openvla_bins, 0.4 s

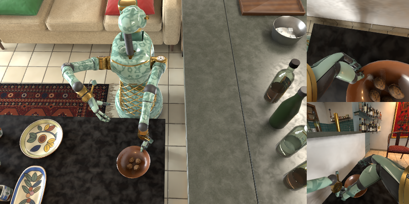R -236 51 1321, 79 34 51, 6 79 -61, 81, tips 13 -10 103, 18 89 104, 3 90 105. L -68 297 1536, -36 90 25, -43 8 -90, 1, tips 13 -32 103, 18 -44 105, 7 -46 106. Camera 1905, -3 -52 -85

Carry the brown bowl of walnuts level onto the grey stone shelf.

128 128 128 128 128 128 255 128 128 128 128 128 128 128 128 128 135 106 119 136 133 125 0 128 128 128 128 128 128 128 128 128
